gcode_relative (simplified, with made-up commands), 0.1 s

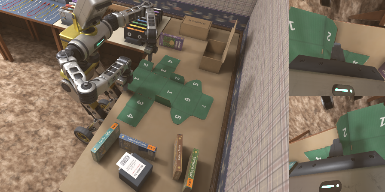R 329 -90 62, 0 1 -100, 4 100 1, 0. L 341 240 62, 0 0 -100, 3 100 0, 0. Base. Camera 791 -851 1009, -26 61 -75, 90 44 4

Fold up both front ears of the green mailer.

T1 G91 G1 X0.3 Y12.5 Z1.1 A3.5 B-0.2 C-0.1 S0.0
T2 G91 G1 X0.0 Y-12.5 Z1.2 A-3.4 B0.1 C0.0 S0.0
